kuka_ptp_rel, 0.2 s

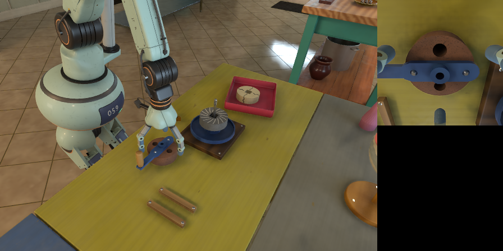R joints 19 25 124 7 24 -76, 355 -128 57, -1 0 -100, 62 79 0, 121, tips 0 -68 147, 59 34 147, -60 34 147. Torso joints 269. Base. Camera 679 -655 638, -31 70 -64, 90 43 3

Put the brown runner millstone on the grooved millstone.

PTP_REL {A1 -0.14, A2 3.67, A3 -0.26, A4 1.04, A5 -3.40, A6 -0.99}
